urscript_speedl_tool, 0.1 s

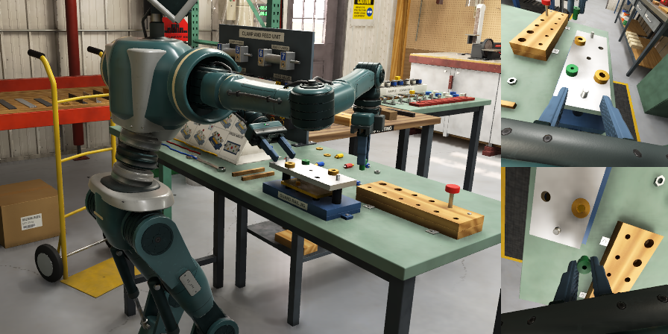R 293 363 1355, 2 100 -2, 40 1 92, 19. L 104 403 1520, 51 48 -71, -81 0 -58, 50. Base. Camera 506, 1 28 96, 100 -3 0

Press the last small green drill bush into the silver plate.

speedl(in_tool([0.220, -0.084, -0.038, 0.00, 0.00, 0.00]), a=5) # right
rq_move(254) # right
speedl(in_tool([0.000, 0.000, 0.000, 0.00, 0.00, 0.00]), a=5) # left
rq_move(140) # left
set_base([0.000, 0.000, 0.00])
